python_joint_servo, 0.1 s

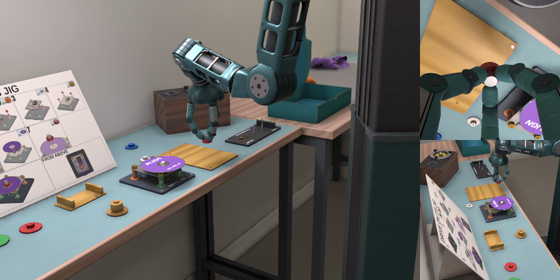R joints 40 4 102 -39 -96 -108, 293 -267 95, 0 0 -100, 49 87 0, 13, tips 0 -13 152, 14 8 153, -14 8 153. Torso joints 831. Base. Camera 177 1090 543, 8 -94 -32, -100 -7 -3
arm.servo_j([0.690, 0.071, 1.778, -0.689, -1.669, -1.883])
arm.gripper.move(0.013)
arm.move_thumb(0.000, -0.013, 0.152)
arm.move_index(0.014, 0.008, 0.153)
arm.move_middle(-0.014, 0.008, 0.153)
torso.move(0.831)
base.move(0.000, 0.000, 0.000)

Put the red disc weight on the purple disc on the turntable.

arm.servo_j([0.544, 0.097, 1.760, -0.710, -1.771, -1.781])
arm.gripper.move(0.000)
arm.move_thumb(0.000, -0.008, 0.150)
arm.move_index(0.006, 0.003, 0.149)
arm.move_middle(-0.005, 0.003, 0.149)
